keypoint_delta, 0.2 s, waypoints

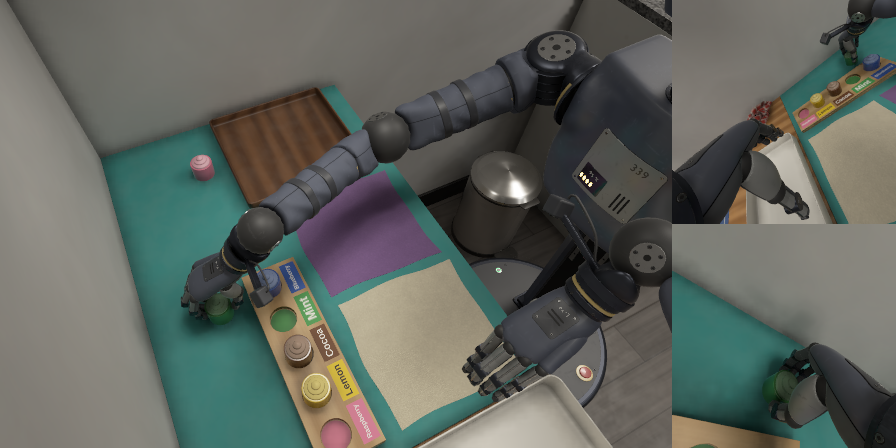R -213 806 373, 0 100 0, -97 0 -26, 43, tips 15 19 124, 21 77 125, 4 77 125, -13 73 122, -28 75 109. L 233 618 225, 0 100 0, 88 0 47, 96, tips 15 12 123, 21 -106 124, 4 -106 125, -13 -107 122, -28 -104 102. Base. Camera 837, 0 82 57, 100 0 0

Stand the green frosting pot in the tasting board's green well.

R500500500485499496515499504t501509499i500492499m500495500r500497500l500497500 L500500500 B500500500
